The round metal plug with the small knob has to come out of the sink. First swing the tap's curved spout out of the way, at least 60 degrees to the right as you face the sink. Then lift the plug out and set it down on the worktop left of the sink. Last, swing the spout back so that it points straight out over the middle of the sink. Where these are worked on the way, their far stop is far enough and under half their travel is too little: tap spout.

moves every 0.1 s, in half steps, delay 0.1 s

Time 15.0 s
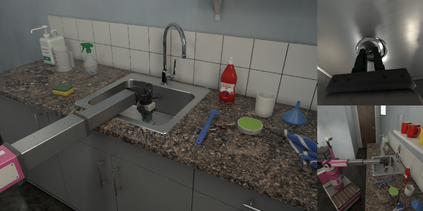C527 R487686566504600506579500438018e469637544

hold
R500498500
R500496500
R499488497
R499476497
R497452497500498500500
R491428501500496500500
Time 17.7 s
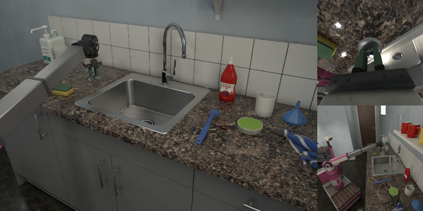C527 R408632599496600506584500554018e400590574

R471546512502490501500
R488542504
R498528499
R501512498
R503502499
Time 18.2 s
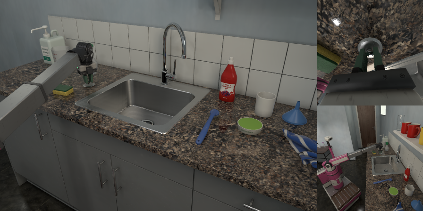C527 R402643602496600506580500560018e396598575

hold
hold
R501500498500500500523
hold
hold
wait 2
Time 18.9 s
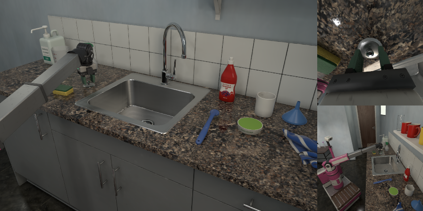C527 R402643602495600506580500560041e396599575

R503496499
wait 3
R501484498500500500509
R506470496500502500510
R521452491504504500500
R540442487510506498500
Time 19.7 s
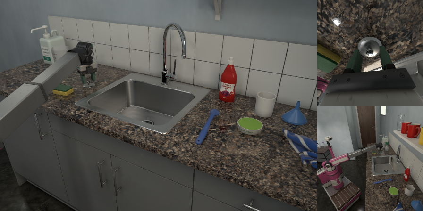C527 R403641602496600506581500559051e396596575

R566440478514510497500
R586444471519514497503
R597446465522518499500
R598448463522518499500
R598446463520516498500
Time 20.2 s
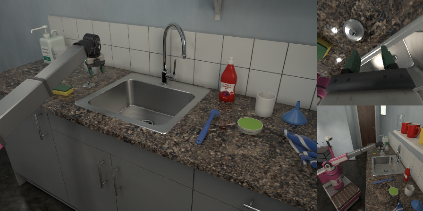C527 R422626595499598522587490548054e415583561

R596444462521516496503
R597444460521516496500
R595444460521516496500
R594442457520516498500
R593444454520516498503
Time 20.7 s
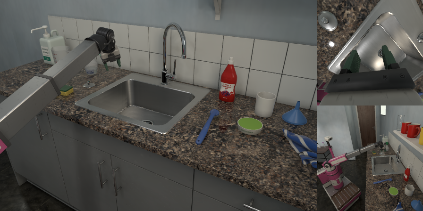C527 R447612586506592539592480533057e434573544

R591444454516514498500
R591442454512510496500
R592442452507506499500
R591444449504502500503
R588444450
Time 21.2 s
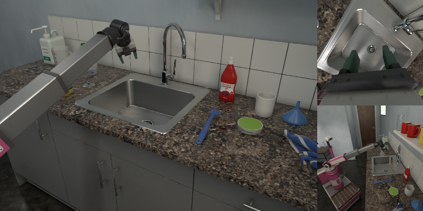C527 R471598574511587548595476522063e453562530

R589442448
R590442451
R590444451500500500503
R592444452
R593446454
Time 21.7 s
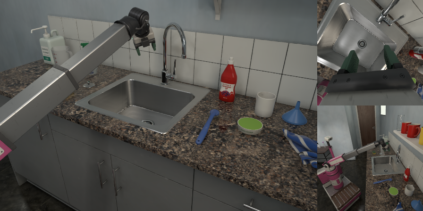C527 R494583561511586549595476522066e475549519

R597448460
R601452466500500500503
R604458479
R604466496500500500497
R597478517
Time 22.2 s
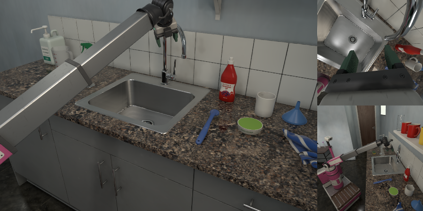C527 R519572554511587549595476522069e499538514

R580490536500500500481
R553500555
R524508567501502498491
R502510568
R493510558500500500500
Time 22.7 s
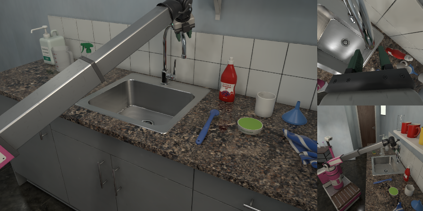C527 R534571565511587549595476521041e511538525

R494504541
R496502524
hold
hold
R501496498500500500474
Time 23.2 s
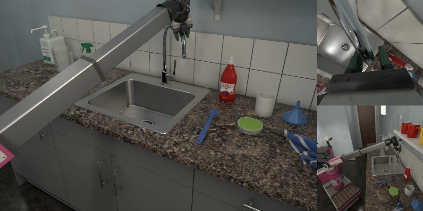C527 R533573575511587549595476521041e510539534

hold
hold
R501498498
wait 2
R493498495500506500500
R487498490500514500500
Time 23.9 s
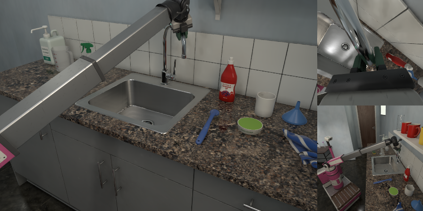C527 R533573575511587549595476522023e509539534

R474498485500524500500
R462498482500532500500
R454498481500538500500
R451498484500538500500
R449498487502538501500
